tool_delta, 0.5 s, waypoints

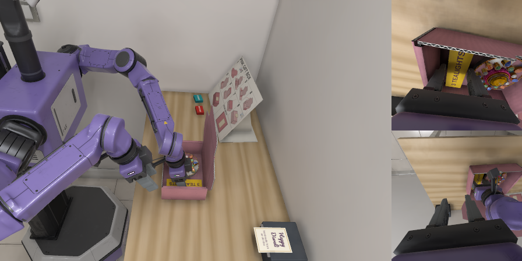R -65 619 455, 44 89 9, -20 0 98, 40. L 33 809 588, 26 97 1, -4 0 100, 52. Base. Camera 840, 6 68 73, 100 -10 0

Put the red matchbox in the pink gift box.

R500500500 L479534411498504490500 B500500500
